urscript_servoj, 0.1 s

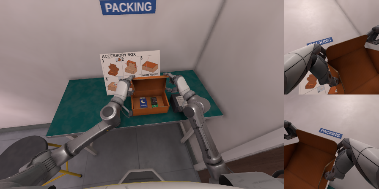R joints 0 16 -9 124 41 -26 -10, 614 -171 205, 70 50 -51, 52 13 84, 50, tips 11 6 134, 16 97 135, 7 47 79, -11 43 70. L joints 17 28 -49 108 -61 -34 98, 604 23 206, 76 -42 -50, -52 7 -85, 50, tips 11 -6 134, 16 -96 136, 6 -47 80, -11 -43 71. Torso joints 800. Base. Head -3 50. Camera 131 -4 674, 64 -3 -77, -5 -100 0
servoj([0.0021, 0.2740, -0.1618, 2.1646, 0.7202, -0.4553, -0.1794]) # right
rq_move(133) # right
set_thumb([0.011, 0.006, 0.134]) # right
set_index([0.016, 0.097, 0.135]) # right
set_middle([0.007, 0.047, 0.079]) # right
set_ring([-0.011, 0.043, 0.070]) # right
servoj([0.2916, 0.4928, -0.8488, 1.8932, -1.0689, -0.5933, 1.7091]) # left
rq_move(133) # left
set_thumb([0.011, -0.006, 0.134]) # left
set_index([0.016, -0.096, 0.136]) # left
set_middle([0.006, -0.047, 0.080]) # left
set_ring([-0.011, -0.043, 0.071]) # left
set_torso([0.800])
set_base([0.000, 0.000, 0.0000])
set_head([-0.0513, 0.8720])

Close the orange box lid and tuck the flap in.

servoj([-0.0599, 0.3631, -0.2538, 2.1421, 0.8180, -0.1834, -0.3260]) # right
rq_move(130) # right
set_thumb([0.011, 0.005, 0.134]) # right
set_index([0.017, 0.097, 0.135]) # right
set_middle([0.007, 0.047, 0.080]) # right
set_ring([-0.011, 0.043, 0.072]) # right
servoj([0.2185, 0.4590, -0.7922, 1.8175, -1.4743, -0.5239, 1.9786]) # left
rq_move(141) # left
set_thumb([0.011, -0.008, 0.134]) # left
set_index([0.016, -0.094, 0.136]) # left
set_middle([0.007, -0.047, 0.078]) # left
set_ring([-0.011, -0.044, 0.070]) # left
set_base([0.000, 0.000, 0.0002])
set_head([-0.0537, 0.8727])
